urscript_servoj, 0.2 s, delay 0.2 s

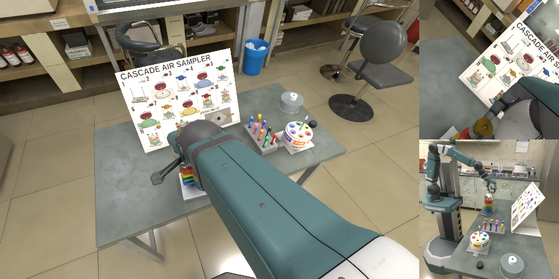R joints -96 8 106 29 0, -10 530 972, 0 0 -100, -10 99 0, 14, tips 16 28 125, 15 70 125, 7 45 70. Torso joints 477. Base. Head 70 52. Camera -34 244 1422, 21 58 -79, 94 -34 0
servoj([-1.6744, 0.1346, 1.8583, 0.5037, -0.0012])
rq_move(218)
set_thumb([0.016, 0.028, 0.125])
set_index([0.015, 0.070, 0.125])
set_middle([0.007, 0.045, 0.070])
set_torso([0.477])
set_base([0.000, 0.000, 0.0000])
set_head([1.2208, 0.9075])

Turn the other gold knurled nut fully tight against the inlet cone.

servoj([-1.6730, 0.1344, 1.8585, 0.5037, -0.0005])
rq_move(237)
set_thumb([-0.003, 0.034, 0.124])
set_index([0.031, 0.064, 0.125])
set_middle([0.007, 0.045, 0.069])
set_base([0.000, 0.000, 0.0005])
